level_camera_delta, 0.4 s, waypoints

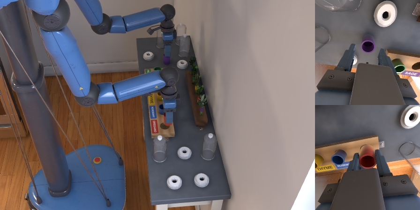R 49 1204 1140, 1 100 -1, 9 -1 -100, 38. L 51 1217 1620, 0 100 0, 9 0 -100, 58. Base. Camera 2147, 0 71 71, 100 0 0

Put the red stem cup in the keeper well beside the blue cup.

R494501502500500500497 L501500500 B500500500
